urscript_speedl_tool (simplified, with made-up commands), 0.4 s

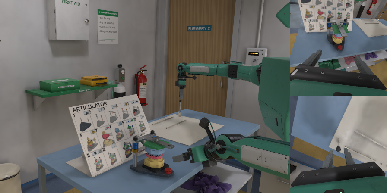R 270 380 1841, 0 100 0, -4 0 -100, 34. L 166 390 850, -42 50 76, 88 1 48, 107. Base. Camera 540, 1 21 98, 100 -3 0

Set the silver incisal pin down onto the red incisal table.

right: speedl(in_tool([-0.003, 0.000, 0.063, 0.00, 0.00, 0.00]), a=5)
right: rq_move(176)
left: speedl(in_tool([0.000, 0.000, 0.000, 0.00, 0.00, 0.00]), a=5)
left: rq_move(8)
set_base([0.000, 0.000, 0.000])
